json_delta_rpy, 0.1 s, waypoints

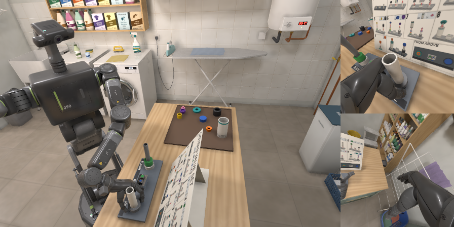R 544 -270 1319, 0 0 -100, 100 0 0, 96, tips 15 -12 123, 21 106 124, 4 106 125, -13 107 122, -28 104 102. L 594 19 891, 39 1 -92, 2 -100 0, 59, tips 15 -9 125, 24 -83 125, 7 -84 125, -9 -40 66, -21 -39 59. Base. Camera 1071 -82 1654, -68 46 -57, 59 80 -6

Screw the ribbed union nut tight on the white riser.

{"right": {"position": {"x": 0.0, "y": -1.0, "z": -0.2}, "rotation": {"roll": 0.0, "pitch": 0.1, "yaw": 0.0}}, "left": {"position": {"x": 0.4, "y": -1.2, "z": 0.4}, "rotation": {"roll": 0.1, "pitch": 0.1, "yaw": -0.2}, "grip": 0.52, "thumb": {"thumb_x": 0.0, "thumb_y": -5.0, "thumb_z": 0.0}, "index": {"index_x": -1.0, "index_y": 6.0, "index_z": 0.0}, "middle": {"middle_x": 0.0, "middle_y": 5.0, "middle_z": 0.0}, "ring": {"ring_x": 0.0, "ring_y": -0.1, "ring_z": 0.0}, "little": {"little_x": 0.2, "little_y": 0.1, "little_z": 0.0}}, "base": {"forward": 0.1, "left": 0.0, "turn_left": 0.0}}
